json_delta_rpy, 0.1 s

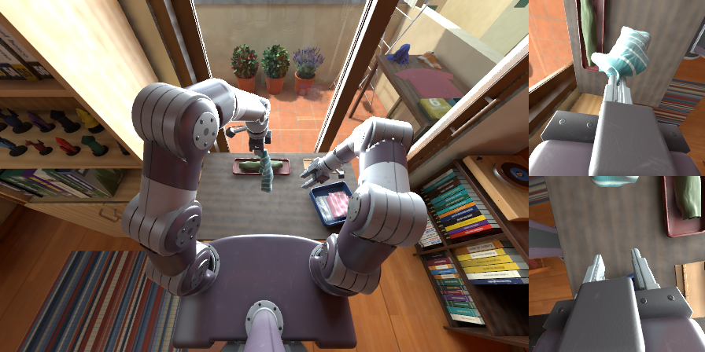R 428 -186 194, 0 48 -88, 100 0 -1, 46. L 463 22 363, 16 0 -99, -98 8 -16, 3. Base. Head 0 57. Camera 12 -1 891, 54 0 -84, 0 -100 0

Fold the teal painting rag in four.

{"right": {"position": {"x": 1.2, "y": -1.3, "z": -0.1}, "rotation": {"roll": -1.0, "pitch": 0.0, "yaw": 0.0}}, "left": {"position": {"x": 7.4, "y": -2.9, "z": -5.3}, "rotation": {"roll": -0.1, "pitch": 0.1, "yaw": -0.8}, "grip": 0.04}}
